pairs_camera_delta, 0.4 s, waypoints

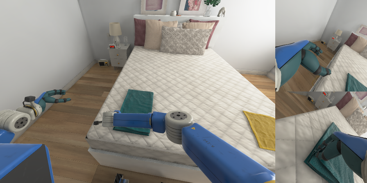R -144 215 713, 0 75 66, 11 -66 74, 5, tips 16 33 125, 22 52 126, 4 55 126. L -408 24 566, 62 -11 77, 72 46 -52, 70, tips 15 -5 124, 21 -89 126, 4 -90 125. Base. Head 9 41. Camera 664, 0 -75 -66

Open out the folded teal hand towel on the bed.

R: position x=-1 y=-3 z=-2 grip=-5 thumb thumb_x=+0 thumb_y=+4 thumb_z=-1 index index_x=-1 index_y=-3 index_z=-1 middle middle_x=+0 middle_y=-8 middle_z=-1 | L: grip=+1 thumb thumb_x=+0 thumb_y=+0 thumb_z=+0 index index_x=+0 index_y=+0 index_z=+0 middle middle_x=+0 middle_y=+0 middle_z=+0 | base forward=+0 left=+0 turn_left=+0.0
